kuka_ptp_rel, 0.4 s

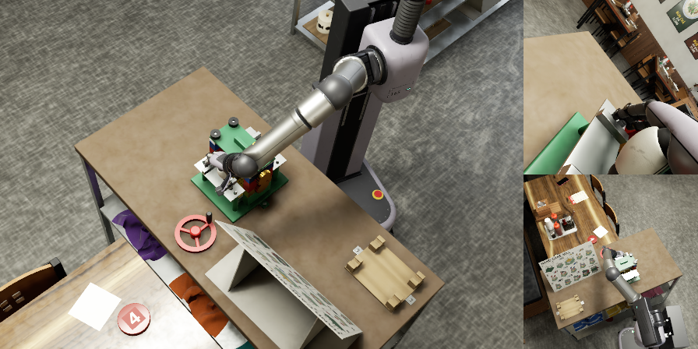R joints 138 32 -65 86 -16 -55 106, 151 -618 116, -5 1 -100, -96 -27 5, 81, tips 8 -13 101, 18 86 104, 4 86 105, -12 97 100. Torso joints 765. Base. Camera 1062 -992 1646, -47 27 -84, 41 91 6

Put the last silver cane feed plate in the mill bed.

PTP_REL {A1 0.00, A2 0.04, A3 0.01, A4 -0.05, A5 -0.02, A6 -0.03, A7 0.00}
SET_thumb({thumb_x 7.1, thumb_y -28.6, thumb_z -8.8})
SET_index({index_x 2.1, index_y 30.2, index_z -9.3})
SET_middle({middle_x 0.0, middle_y 29.0, middle_z -3.3})
